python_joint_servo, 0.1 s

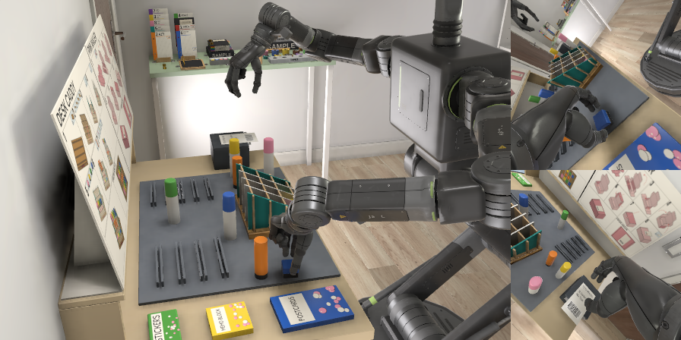R joints 77 71 -48 117 79 -83 28, 453 -303 240, -1 0 -100, 96 26 0, 40, tips 15 19 124, 24 74 126, 6 74 125, -10 40 66, -22 39 60. L joints 85 64 -94 95 120 -58 -82, 463 265 45, 18 -1 -98, 12 99 1, 45, tips 15 -17 124, 24 -77 125, 6 -77 125, -10 -40 66, -21 -39 60. Torso joints 253. Base. Camera 693 1106 676, -17 -88 -44, -98 19 -2
right.servo_j([1.336, 1.234, -0.835, 2.049, 1.375, -1.444, 0.487])
right.gripper.move(0.040)
right.move_thumb(0.015, 0.019, 0.124)
right.move_index(0.024, 0.074, 0.126)
right.move_middle(0.006, 0.074, 0.125)
right.move_ring(-0.010, 0.040, 0.066)
right.move_little(-0.022, 0.039, 0.060)
left.servo_j([1.491, 1.112, -1.644, 1.652, 2.090, -1.010, -1.434])
left.gripper.move(0.045)
left.move_thumb(0.015, -0.017, 0.124)
left.move_index(0.024, -0.077, 0.125)
left.move_middle(0.006, -0.077, 0.125)
left.move_ring(-0.010, -0.040, 0.066)
left.move_little(-0.021, -0.039, 0.060)
torso.move(0.253)
base.move(0.000, 0.000, 0.000)

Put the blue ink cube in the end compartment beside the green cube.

right.servo_j([1.335, 1.234, -0.835, 2.049, 1.375, -1.444, 0.486])
right.gripper.move(0.041)
right.move_thumb(0.015, 0.019, 0.125)
right.move_index(0.024, 0.074, 0.125)
right.move_ring(-0.010, 0.040, 0.065)
right.move_little(-0.021, 0.039, 0.060)
left.servo_j([1.493, 1.103, -1.681, 1.639, 2.102, -0.981, -1.459])
left.gripper.move(0.035)
left.move_thumb(0.015, -0.023, 0.124)
left.move_index(0.024, -0.072, 0.125)
left.move_middle(0.006, -0.072, 0.125)
left.move_little(-0.021, -0.039, 0.059)
